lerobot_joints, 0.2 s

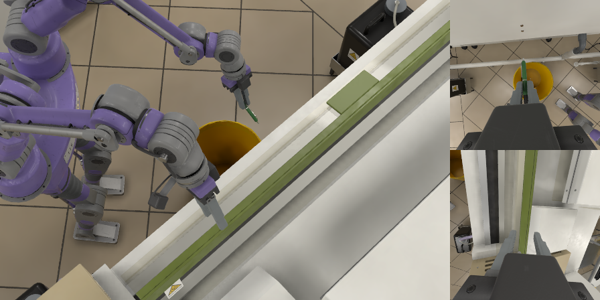R joints 20 20 53 -9 65 -63, 521 -404 1314, 28 -28 -92, 65 -65 39, 36. L joints -3 41 138 12 74 -44, 568 100 806, 21 -21 -96, -70 -71 0, 9. Torso joints 333. Camera 571 -772 2540, -3 38 -92, 100 5 -1
{"right_j1.pos": 20.3, "right_j2.pos": 19.6, "right_j3.pos": 52.7, "right_j4.pos": -8.9, "right_j5.pos": 65.3, "right_j6.pos": -62.6, "right_grip.pos": 45, "left_j1.pos": -2.8, "left_j2.pos": 41.2, "left_j3.pos": 138.5, "left_j4.pos": 11.8, "left_j5.pos": 73.5, "left_j6.pos": -43.9, "left_grip.pos": 11, "t1.pos": 332.7}

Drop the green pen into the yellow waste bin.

{"right_j1.pos": 20.3, "right_j2.pos": 19.6, "right_j3.pos": 52.7, "right_j4.pos": -8.9, "right_j5.pos": 65.4, "right_j6.pos": -62.6, "right_grip.pos": 45, "left_j1.pos": -3.9, "left_j2.pos": 47.4, "left_j3.pos": 144.8, "left_j4.pos": 8.5, "left_j5.pos": 76.2, "left_j6.pos": -42.6, "left_grip.pos": 0, "t1.pos": 332.8}
